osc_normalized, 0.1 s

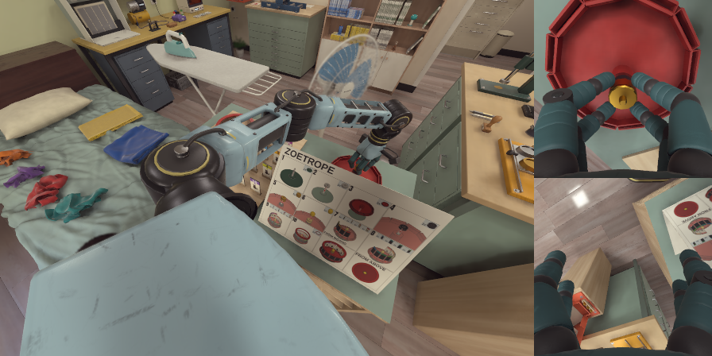R 418 -216 355, 0 0 -100, 0 100 0, 112, tips 19 -66 131, 19 66 131, -19 66 131, -19 -66 131. L 611 247 103, 0 0 -100, -100 3 0, 16, tips 18 16 131, 19 -16 131, -19 -16 131, -19 16 131. Base. Head 59 54. Camera 93 62 623, 30 50 -81, 85 -52 0

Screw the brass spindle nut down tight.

[0.000, 0.000, 0.000, 0.000, 0.000, 0.000, -1.00, 0.000, 0.000, 0.000, 0.000, 0.000, 0.000, 0.000, 0.000, 0.000, 0.000, 0.000, 0.000, 0.001, -0.002, 0.000, 0.000, 0.001, 0.322, 0.72, 0.000, 0.000, 0.000, 0.000, 0.000, 0.000, 0.000, 0.000, 0.000, 0.000, 0.000, 0.000, 0.000, 0.000, 0.000, 0.000, 0.000]
